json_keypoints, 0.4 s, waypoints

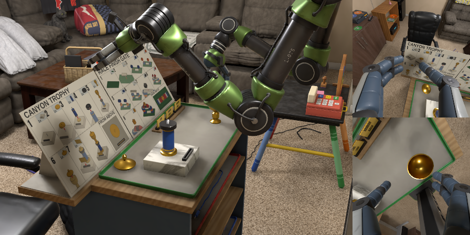R 492 -260 970, 0 1 -100, -60 -80 -1, 87, tips 0 -53 145, 12 52 147, -12 52 147. L 648 319 1229, 81 14 -57, 17 -98 0, 32, tips 0 25 146, 12 -24 147, -12 -24 147. Base. Camera -16 1388 1614, 34 -84 -41, -93 -37 -1
{"right": {"points": [491.9, -262.0, 1089.5, 524.1, -217.6, 970.1, 459.8, -303.4, 969.0], "thumb": [0.0, -52.5, 145.0], "index": [11.5, 52.0, 146.7], "middle": [-11.5, 51.7, 146.8]}, "left": {"points": [551.3, 301.8, 1297.9, 652.5, 293.3, 1229.0, 643.5, 344.1, 1228.9], "thumb": [0.0, 24.8, 145.7], "index": [11.5, -24.0, 146.6], "middle": [-11.5, -23.9, 146.6]}, "base": [0.0, 0.0, 0.000]}

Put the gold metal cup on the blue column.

{"right": {"points": [487.8, -291.4, 1064.9, 522.3, -249.2, 945.1, 454.0, -332.6, 944.6], "thumb": [0.0, -52.7, 145.0], "index": [11.5, 53.1, 146.6], "middle": [-11.5, 52.5, 146.7]}, "left": {"points": [551.4, 301.7, 1297.8, 652.6, 293.3, 1228.9, 643.7, 344.1, 1228.8], "thumb": [0.0, 25.0, 145.7], "index": [11.5, -24.7, 146.4], "middle": [-11.5, -23.6, 146.5]}, "base": [-0.1, 0.1, 0.000]}
